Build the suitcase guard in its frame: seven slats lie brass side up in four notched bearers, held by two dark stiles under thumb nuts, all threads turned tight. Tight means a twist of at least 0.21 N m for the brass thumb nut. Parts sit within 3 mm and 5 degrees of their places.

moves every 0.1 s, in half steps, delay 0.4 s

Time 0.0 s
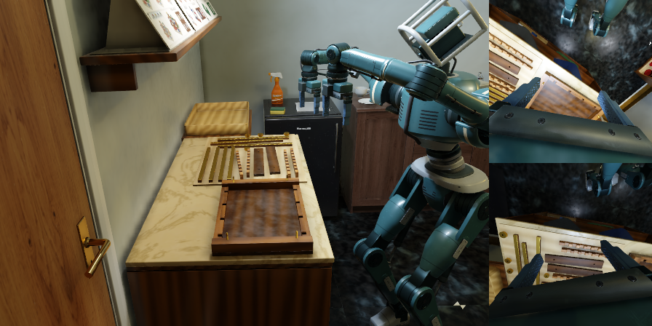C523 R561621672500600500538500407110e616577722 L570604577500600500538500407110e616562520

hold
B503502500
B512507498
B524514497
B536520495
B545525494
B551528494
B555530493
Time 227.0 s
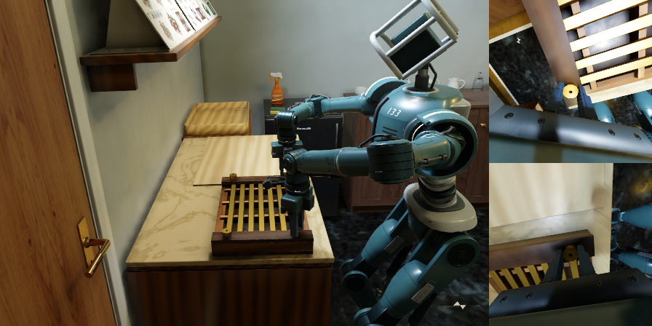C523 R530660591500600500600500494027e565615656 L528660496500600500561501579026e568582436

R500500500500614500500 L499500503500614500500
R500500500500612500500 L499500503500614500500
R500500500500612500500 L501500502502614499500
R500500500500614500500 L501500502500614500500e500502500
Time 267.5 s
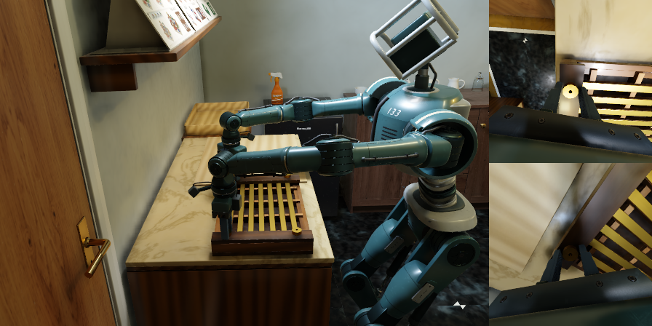C523 R480660592500600499579500439033e547608625 L478660497499600500507500600033e547592467

R500500500500388500500 L500500500501388502500
R500500500500388500500 L499500498501388502500
R500500500500388500500e502492503 L500500500500388500500
R500500500500388500500 L500500500500388500500
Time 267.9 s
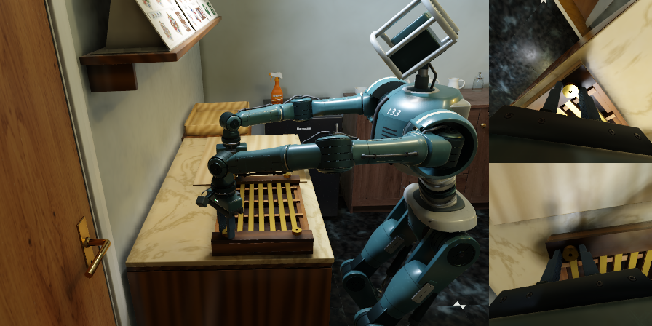C523 R480660592500600499600500507033e547607625 L478660497499600500439500579033e546590468

R500500500500388500500 L500500500500388500500
R500500500500388500500 L500500500502388499500
R500500500500396500467 L500500500502394499467
R500500500500434500500 L500500500500432500500
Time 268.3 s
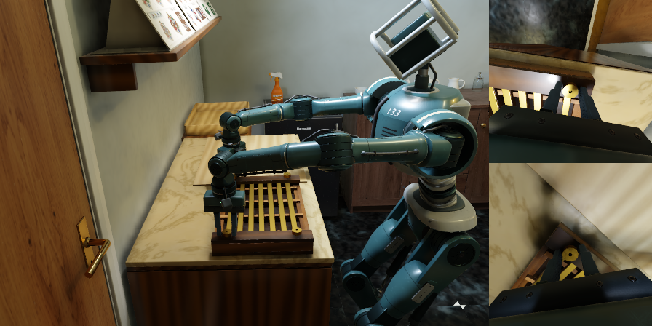C523 R480660592500600499554501584033e547607625 L478660497499600500400499498033e546589469

R500500500500480500500 L500500500500480500500
R500500500500540500500e499494503 L500500500500540500500e500496500
R500500500500586500500 L500500500500586500500
R500500500500608500500 L500500500498608501500
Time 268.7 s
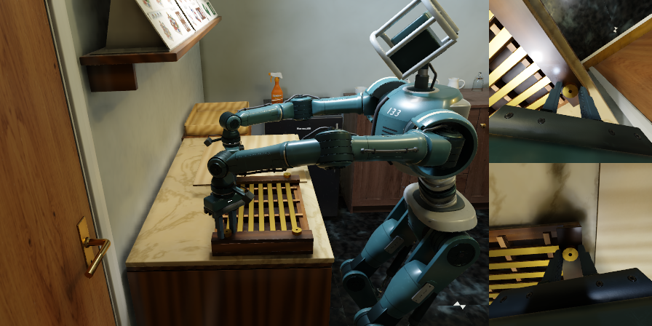C523 R480660592500600499480501598028e547606625 L478660497500600500430500429033e546588470

R500500500500612500500 L500500500500612500500
R500500500500612500500 L500500500500612500500
R500500500500610500500e500502500 L500500500498610501500
R500500500500610500500 L500500500498610501500
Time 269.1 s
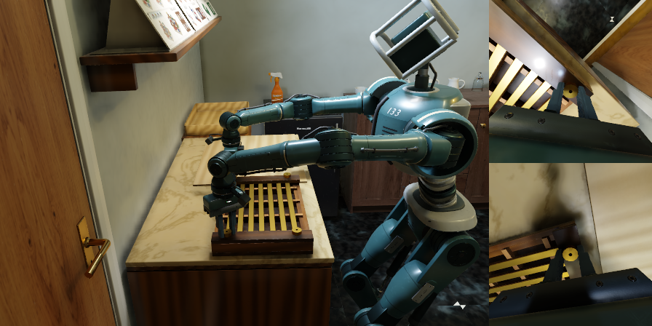C523 R480660592500600499507501600027e547606625 L478660497500600500413500450025e546588470

R500500500500612500500 L500500500500612500500
R500500500500612500500e500502500 L500500500500612500500
R500500500500612500500 L500500500500612500500
R500500500500612500500 L500500500500612500500
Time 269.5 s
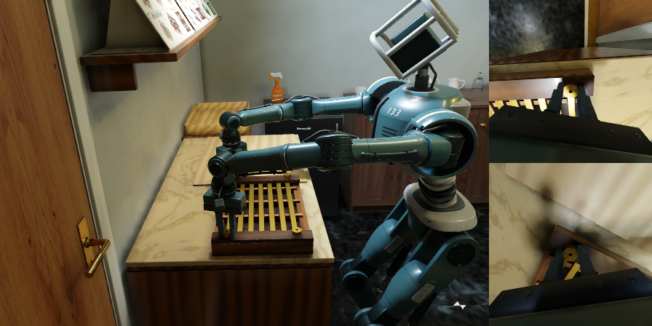C523 R480660592500600499584500555027e547607625 L478660497499600500408499539025e546589468

R500500500500610500500e500500500 L500500500498610501500
R500500500500610500500 L500500500498610501500
R500500500500612500500 L500500500498612501500
R500500500500612500500 L500500500498612501500
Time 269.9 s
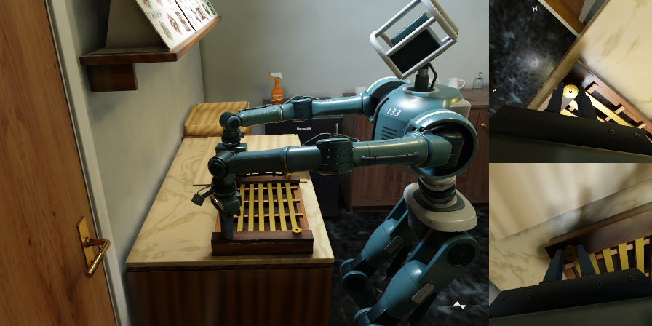C523 R480660592500600499597500475027e547608625 L478660497499600501467499594025e547591468

R500500500500612500500e499502498 L500500500498612501500
R500500500500612500500 L500500500498612501500e500498500
R500500500500612500500 L500500500498612501500
R500500500500612500500 L500500500498612501500
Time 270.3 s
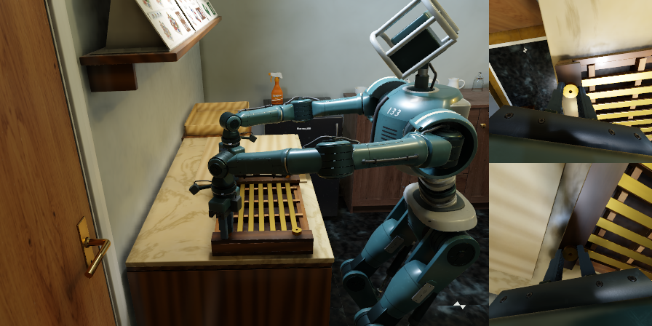C523 R480660592500600499548499412027e547608625 L478660497499600501546500589025e547593467

R500500500500610500500 L500500500498612501500
R500500500500612500500 L500500500498612501500
R502500499500612500500e501502502 L500500500498612501500
R502500499500612500500 L500500500498612501500
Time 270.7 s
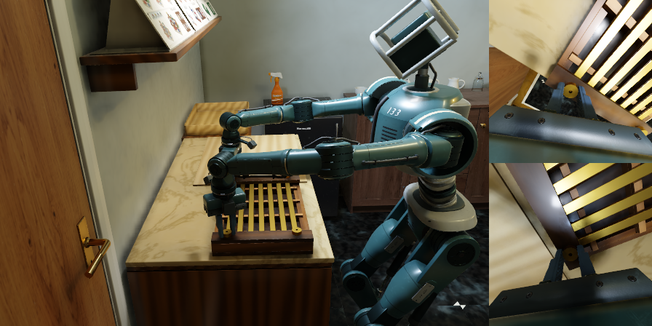C523 R480660592500600499468499405027e547609625 L478660497500600501597500526025e547593467

R502500499500606500500 L500500500500606500500
R500500500500568500500 L500500500500572500500
R500500500500528500500
hold
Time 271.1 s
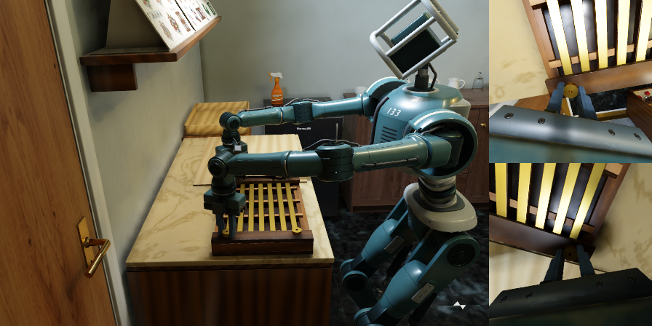C523 R480660592500600500409500458025e547610624 L478660497499600500586501448025e547595466

hold
R501500502500542500500 L500500500500542500500
R501500502500576500500 L501500502500574500500
R501500502500560500500e501500502 L500500500500558500500
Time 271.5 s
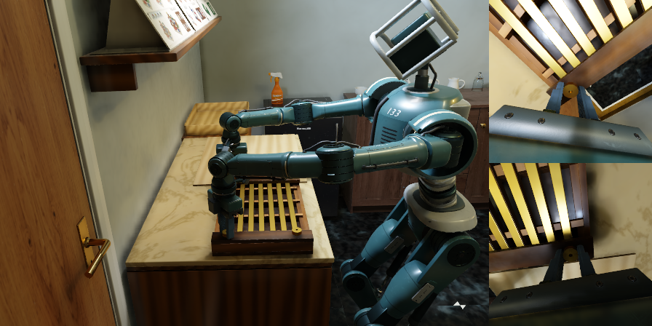C523 R480660592500600499400500495026e547611624 L478660497499600500559501419027e547595466

hold
L500500500500504500500
hold
R500500500500504500500 L500500500500504500500
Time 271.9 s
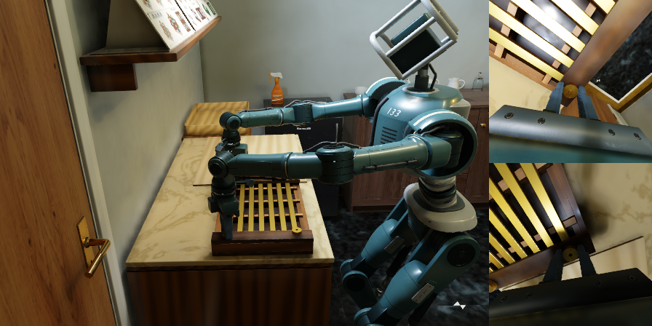C523 R480660592500600499404500527027e547612624 L478660497499600500531501405027e547596466

R500500500500526500500 L500500500500526500500
R500500500500546500500 L500500500500544500500
R502500499500534500500 L500500500500534500500
R500500500500512500500
hold
